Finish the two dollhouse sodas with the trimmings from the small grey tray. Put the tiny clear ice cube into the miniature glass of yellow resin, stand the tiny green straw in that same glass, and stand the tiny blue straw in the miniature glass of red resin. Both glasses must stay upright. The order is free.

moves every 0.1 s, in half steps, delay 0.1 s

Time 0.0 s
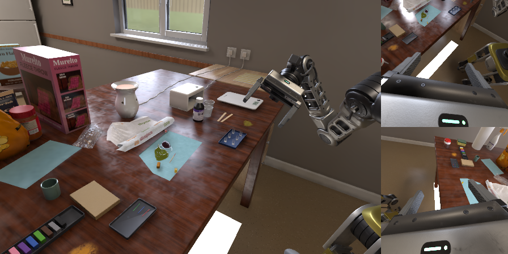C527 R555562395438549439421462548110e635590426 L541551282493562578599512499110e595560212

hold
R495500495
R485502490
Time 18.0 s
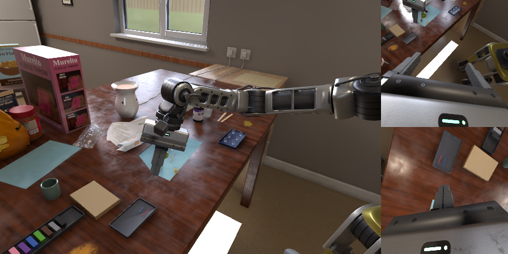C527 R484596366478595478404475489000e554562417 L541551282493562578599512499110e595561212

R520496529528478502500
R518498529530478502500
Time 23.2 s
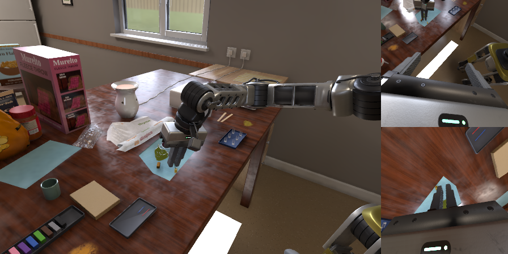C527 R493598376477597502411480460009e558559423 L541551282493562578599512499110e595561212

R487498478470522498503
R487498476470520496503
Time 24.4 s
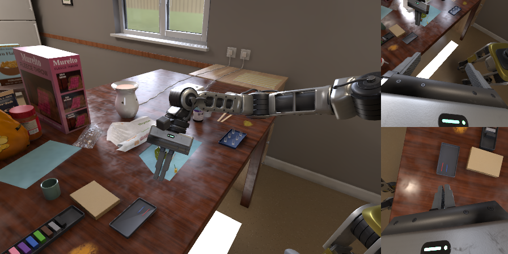C527 R485599361474583450404483522004e561569422 L541551282493562578599512499110e595560212

R488510484472522496500
R490512484472520498500
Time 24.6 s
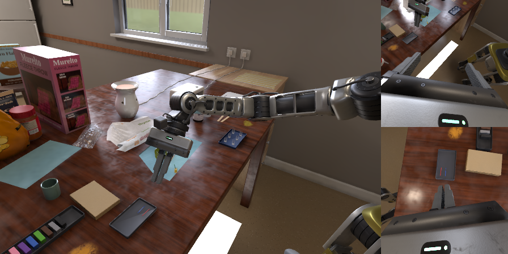C527 R484600359471577444406488532004e563571422 L541551282493562578599512499110e595560212

R490514486470520498500
R492518487474518496500
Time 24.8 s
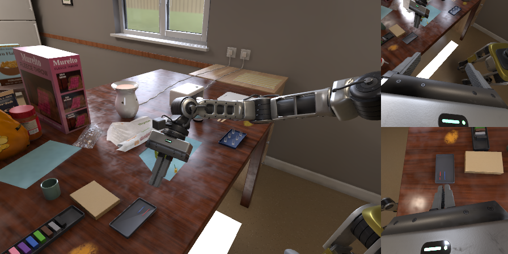C527 R483602358467571438409493540004e565573423 L541551282493562578599512499110e595560212

R493520489480516497500
R495518491486510500500
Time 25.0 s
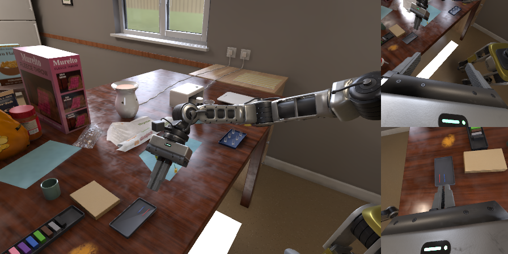C527 R482604357464567434411498546004e567576422 L541551282493562578599512499110e595560212

R497514493492504499500
R498506498498502500500
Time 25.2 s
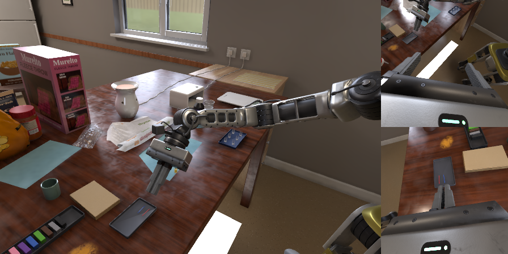C527 R482606356464564433412500548004e567577422 L541551282493562578599512499110e595560212

hold
R500500500
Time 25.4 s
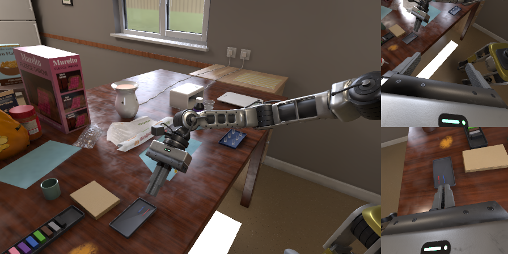C527 R482606356463564433412500548004e567577422 L541551282493562578599512499110e595560212

R500500500500500500500
hold
R500500500
hold
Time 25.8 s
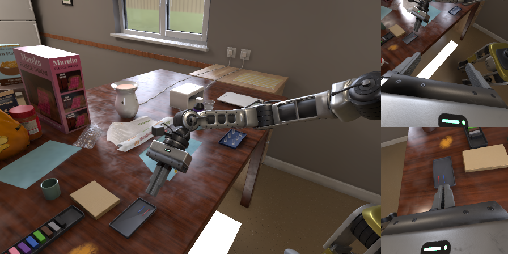C527 R482606356463564433412500548004e567577422 L541551282493562578599512499110e595560212

hold
R497500495
R493500489
R490502482
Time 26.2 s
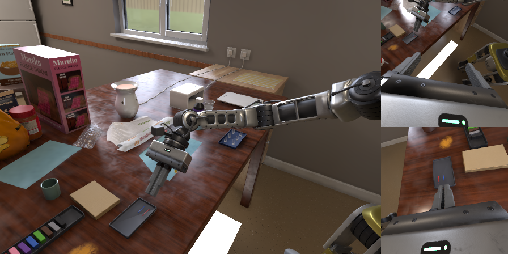C527 R481606355463564433412500548004e567577421 L541551282493562578599512499110e595560212

R487504476
R485506476
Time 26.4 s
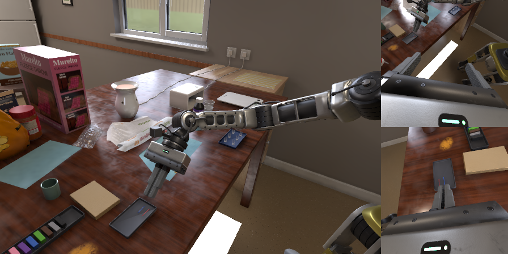C527 R480606353463564433412500548004e565578419 L541551282493562578599512499110e595560212

R487508478
R492510487
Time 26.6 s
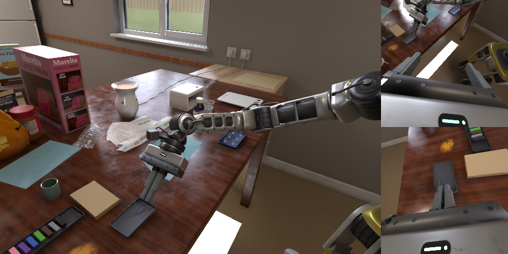C527 R478607350463564433412500548004e564578417 L541551282493562578599512499110e595560212

R497512493
R498512500
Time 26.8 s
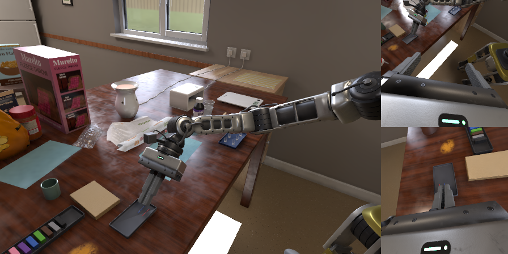C527 R478608349463564433412500548004e563579416 L541551282493562578599512499110e595560212

R500510500
hold
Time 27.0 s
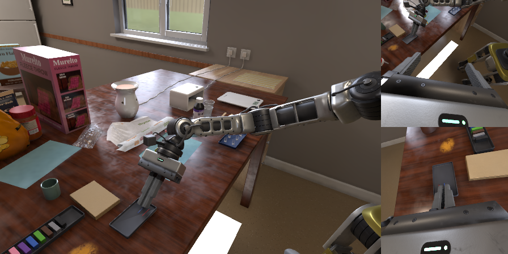C527 R477609349463564433412500548004e563579415 L541551282493562578599512499110e595560212

R502508500
hold
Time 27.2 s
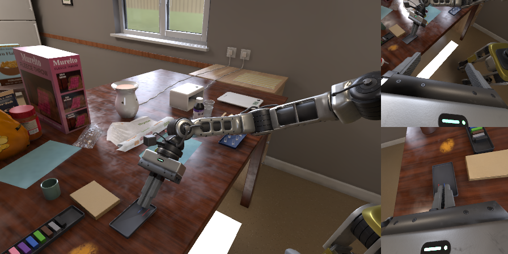C527 R478609349463564433412499548004e563579415 L541551282493562578599512499110e595560212

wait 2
R502510500500500498497
hold
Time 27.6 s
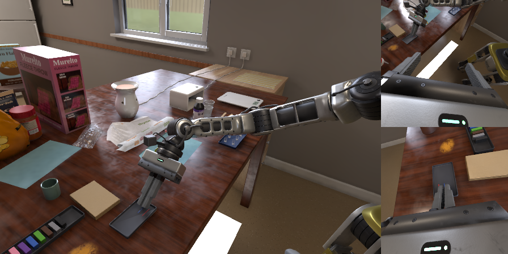C527 R478609349463563432412500548002e563579416 L541551282493562578599512499110e595560212

hold
R502508502502500498500
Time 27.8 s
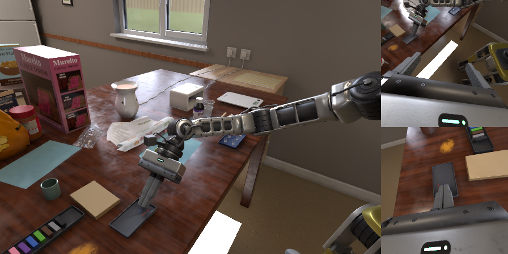C527 R478609348462563432412500548000e564579416 L541551282493562578599512499110e595560212

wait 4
R502506502
R501500504
R501490510508498497500
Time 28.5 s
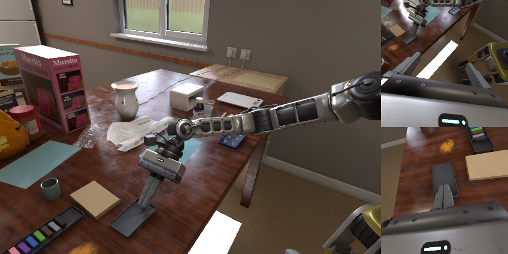C527 R478609349463564433412500548000e564579416 L541551282493562578599512499110e595560212

R501478520512494498500
R502470531518490499500
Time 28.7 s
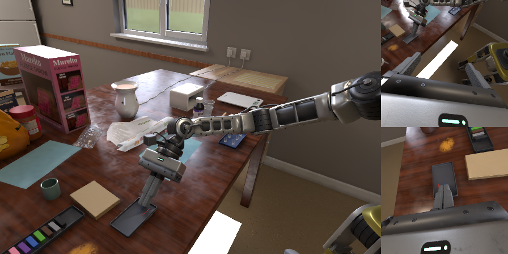C527 R478607350464566435412499547000e562577417 L541551282493562578599512499110e595560212

R502470541525488497500
R503474551529486498500
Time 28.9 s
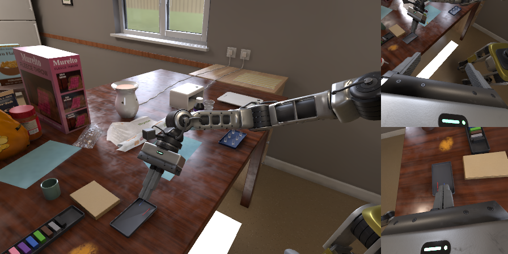C527 R478604354467571438410495543000e561573418 L541551282493562578599512499110e595560212

R502478557531484498500
R503480563531484496500
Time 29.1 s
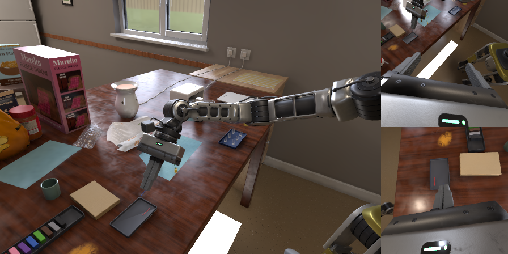C527 R478601360470578445408491537000e559569419 L541551282493562578599512499110e595560212

R504480569531484496500
R506484574533484497500
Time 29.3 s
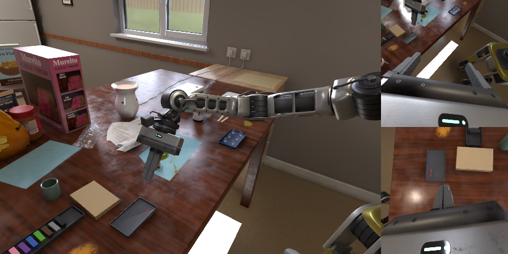C527 R478599367474585453405488530000e558565420 L541551282493562578599512499110e595560212

R505486579533484497500
R505486581531484496500
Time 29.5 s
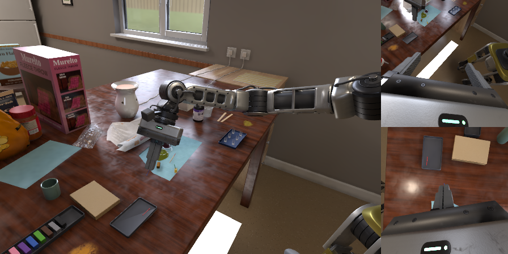C527 R479597375478590463404486523000e557562421 L541551282493562578599512499110e595560212

R506488586531484498500
R506490586531484498500
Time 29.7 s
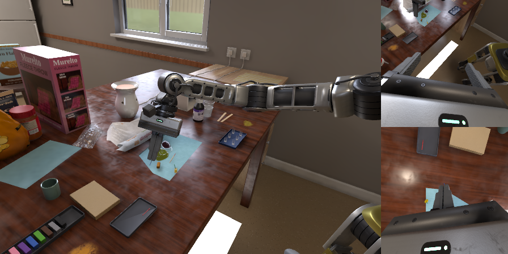C527 R479596385480594472402484515000e557559422 L541551282493562578599512499110e595560212

R506492588531484496500
R506494588531484496500
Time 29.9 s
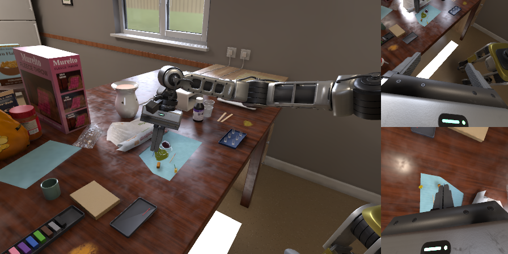C527 R479595395482597482402483507000e557556423 L541551282493562578599512499110e595560212

R506496588531484498500
R506498588533484499500
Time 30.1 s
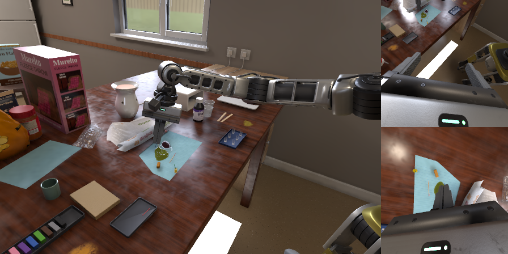C527 R480594404484598492401484498000e558554425 L541551282493562578599512499110e595560212

R506500584533484497500
R507502580531484496500
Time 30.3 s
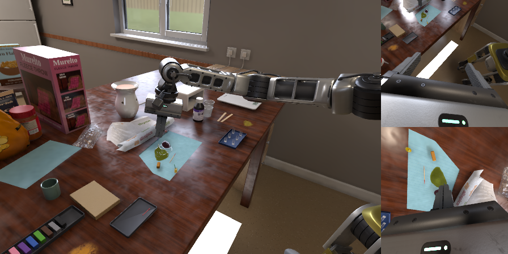C527 R480594414485599504402485490000e558552426 L541551282493562578599512499110e595560212

R505504577531484498500
R505506576533486499500
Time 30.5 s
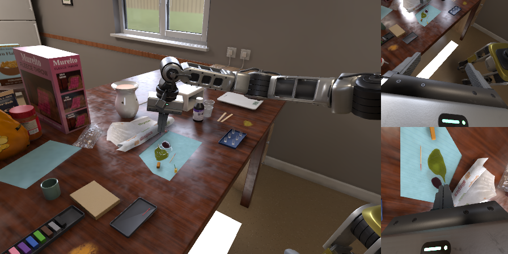C527 R480594423485598514402488482000e559551427 L541551282493562578599512499110e595560212

R506508570533486499500
R505510561531484498500
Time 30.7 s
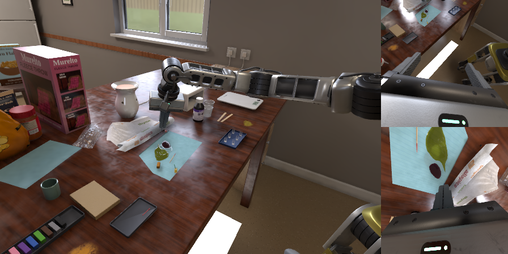C527 R481595431484595525403490476000e561551429 L541551282493562578599512499110e595560212

R506512557529484496500
R503514549525488497500
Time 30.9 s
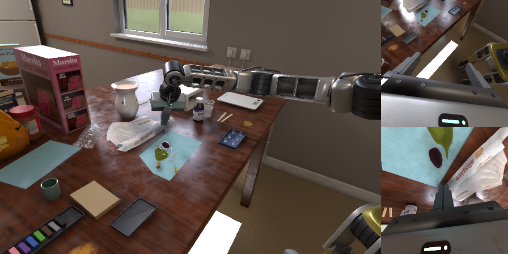C527 R481596438483592535405494469000e562551430 L541551282493562578599512499110e595560212

R502516543520490499500
R502514531514494500500
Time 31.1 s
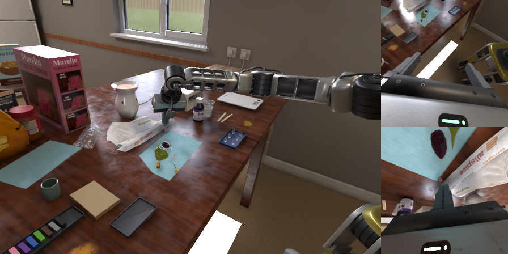C527 R482598443482589542407498464000e563552431 L541551282493562578599512499110e595560212

R503510519506496499500
R503504508
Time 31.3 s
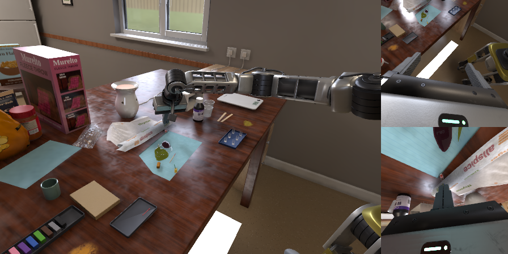C527 R482599446481587546407500462000e564552431 L541551282493562578599512499110e595560212

hold
hold
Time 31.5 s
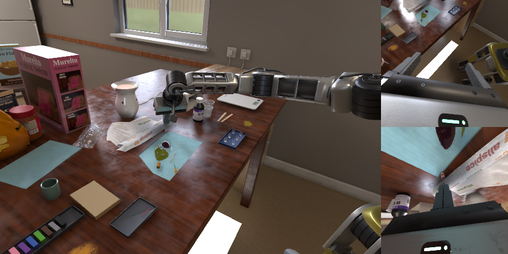C527 R482600447481587546408500461000e564552432 L541551282493562578599512499110e595560212

R498500500
hold
R500500500
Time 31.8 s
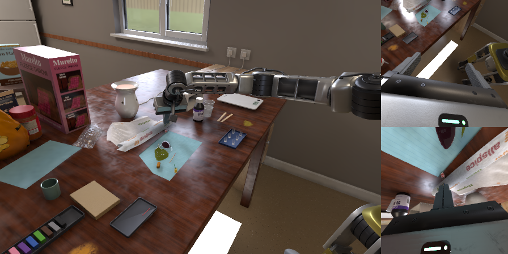C527 R482600447481587546408500462000e564552431 L541551282493562578599512499110e595560212

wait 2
R500502498
R500504498
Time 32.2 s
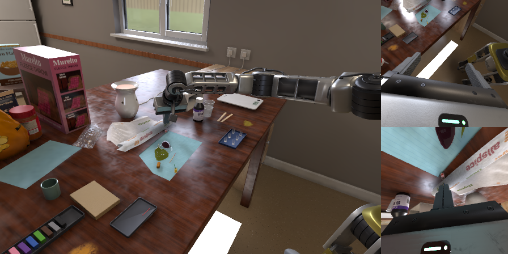C527 R482600447481587546408500462000e564552431 L541551282493562578599512499110e595560212

R501508496
R501512496
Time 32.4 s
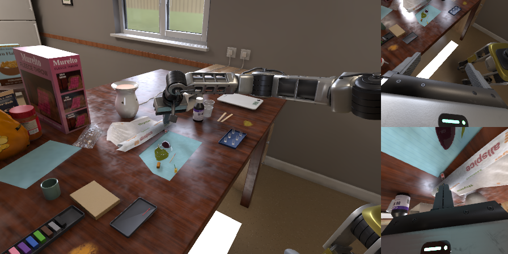C527 R482600447481587546408500462000e564552431 L541551282493562578599512499110e595560212

R503514496
R503514496
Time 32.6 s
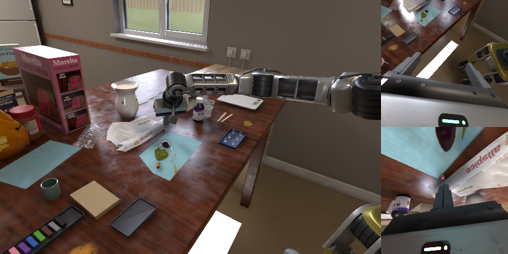C527 R482602446481587546408500462000e564553431 L541551282493562578599512499110e595560212

R503514496
R501514496
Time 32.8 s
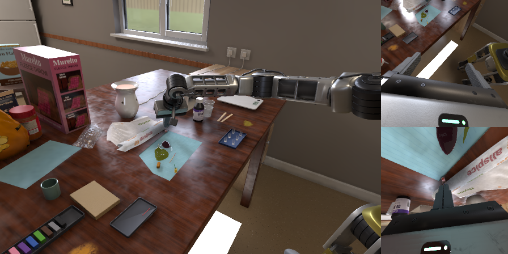C527 R482603446481587546408500462000e564553431 L541551282493562578599512499110e595560212

R500512498
R500510498
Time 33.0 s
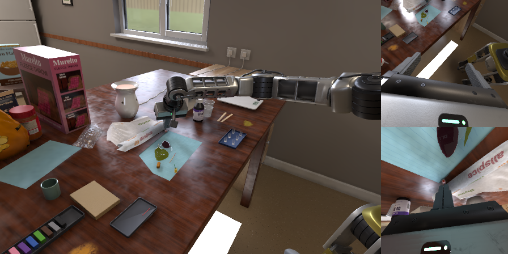C527 R482605445481587546408500462000e564553431 L541551282493562578599512499110e595560212

R500508498
hold
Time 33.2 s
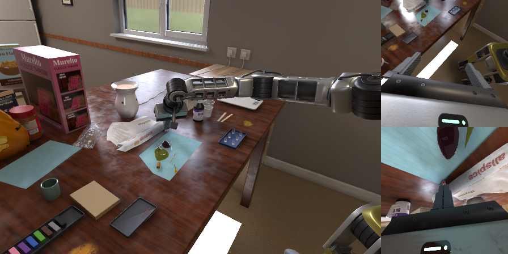C527 R483606445481587546408500462000e564554431 L541551282493562578599512499110e595560212

R500502500
hold
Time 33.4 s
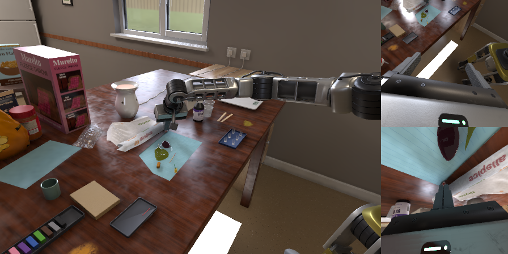C527 R483606445481587546408500462000e564554431 L541551282493562578599512499110e595560212

hold
hold
R500500500500500500510
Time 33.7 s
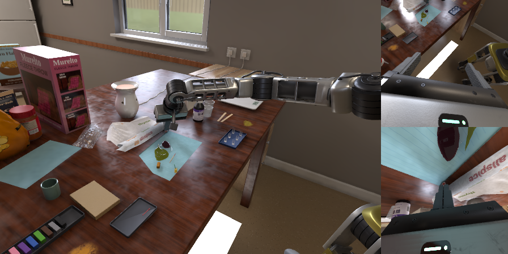C527 R483606445481587546408500462000e564554431 L541551282493562578599512499110e595560212

R500500500500500500509
hold
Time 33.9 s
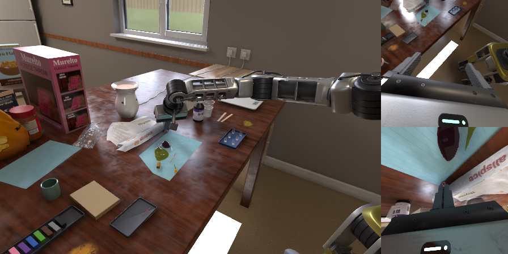C527 R483606445481587546408500462010e564554431 L541551282493562578599512499110e595560212

hold
hold
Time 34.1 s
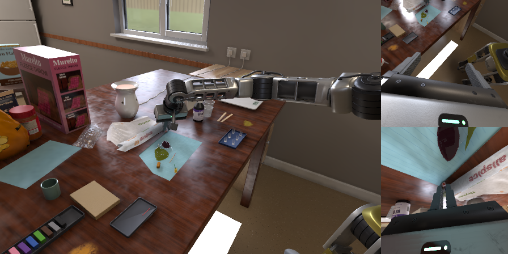C527 R483606445481587546408500462009e564554431 L541551282493562578599512499110e595560212

hold
R500494500
R500488500
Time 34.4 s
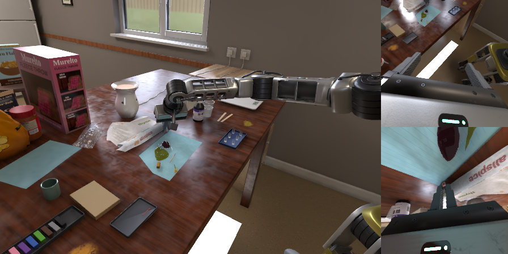C527 R483606445481587546408500462009e564554431 L541551282493562578599512499110e595560212

R502476500
R504466499500500500531
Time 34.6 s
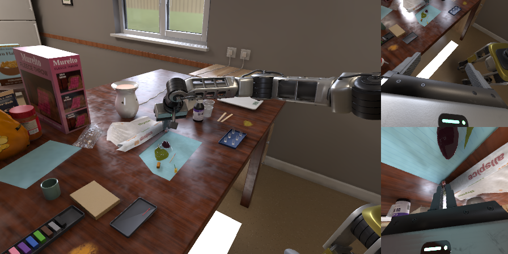C527 R483604445481587546408500461009e564553432 L541551282493562578599512499110e595560212

R513454494
R520446489
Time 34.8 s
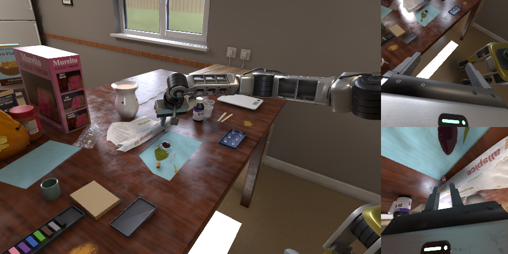C527 R484599444481587546408500462040e565551433 L541551282493562578599512499110e595560212

R526446486
R528454486
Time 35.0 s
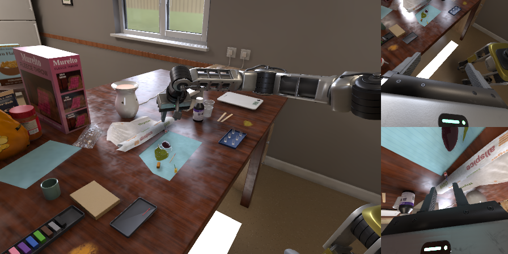C527 R487592443481587546408500461040e567549435 L541551282493562578599512499110e595560212

R522468489
R515482492
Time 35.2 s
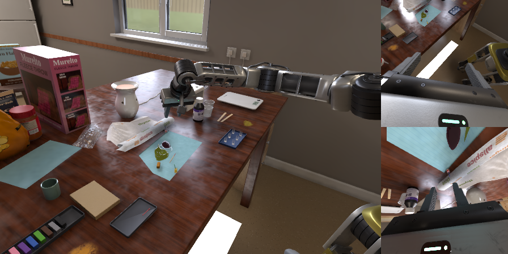C527 R489589442481587546408500461040e569548436 L541551282493562578599512499110e595560212

R507492495
hold
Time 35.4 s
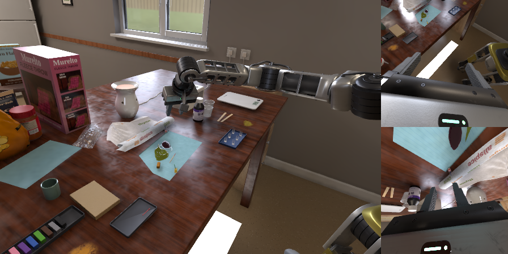C527 R490587441481587546408500462040e570548437 L541551282493562578599512499110e595560212

R500500500
hold
